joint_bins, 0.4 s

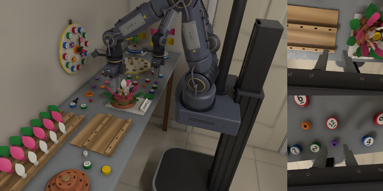R joints -5 32 4 131 -49 30 57, 331 -159 57, 0 0 -100, -5 -100 0, 36. L joints -12 18 -18 109 -17 54 3, 414 265 180, 0 -1 -100, -4 -100 1, 32. Torso joints 527. Base. Camera 52 1056 680, 24 -81 -53, -95 -31 4

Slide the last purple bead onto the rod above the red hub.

123 137 121 128 118 119 138 83 172 130 119 101 138 134 67 73 128 128 128 128
